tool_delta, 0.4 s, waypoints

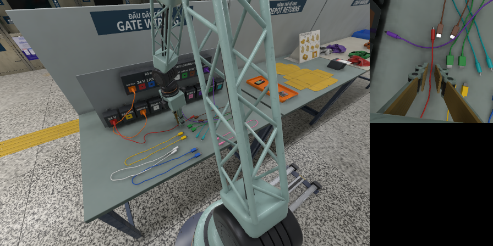R -29 604 627, 17 98 12, 58 0 -82, 20. Base. Head -29 44. Camera 630, 0 70 71, 100 0 0

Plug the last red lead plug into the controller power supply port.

R500500500500500500480 B500500501 E498500
